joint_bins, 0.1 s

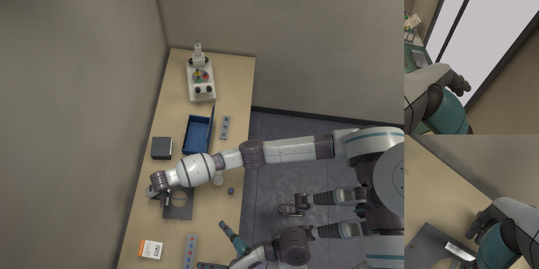R joints 86 4 -42 37 34 -81 24, 941 -60 74, -40 3 -92, 92 -4 -40, 43, tips 21 26 154, 33 90 155, 9 89 155. L joints 83 35 -29 133 20 -115 120, 690 180 578, 78 -42 -47, -47 -88 1, 119, tips 21 14 152, 30 -130 154, 6 -130 154. Torso joints 493. Base. Camera 709 176 1518, 2 -38 -92, -100 -2 -2

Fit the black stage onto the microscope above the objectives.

126 128 128 128 127 130 128 92 128 128 128 128 128 128 128 128 128 128 128 128 128 128 128 128 255 128 128 128 128 128 128 128 128 128 128 128 128 128
